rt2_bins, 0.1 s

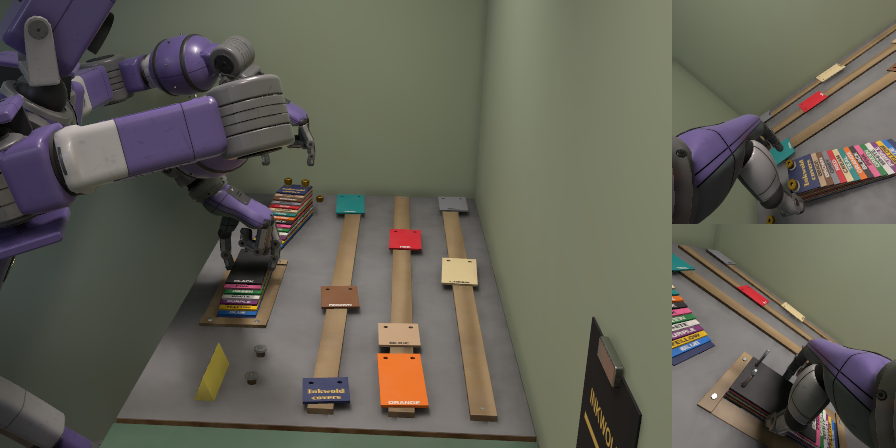R 401 13 36, 1 0 -100, 96 -28 1, 36, tips 15 10 125, 15 78 126, 6 45 63, -10 43 56. L 508 308 122, 0 0 -100, -96 27 0, 49, tips 15 -3 125, 15 -90 126, 6 -43 74, -10 -40 66. Base. Camera 286 -1202 558, 19 92 -35, 98 -21 0

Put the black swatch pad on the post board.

0 128 128 128 128 128 128 163 128 125 128 128 131 128 128 128 128 128 128 128 128 128 128 128 128 128 124 128 128 128 128 128 128 128 128 128 128 128 128 128 128 128
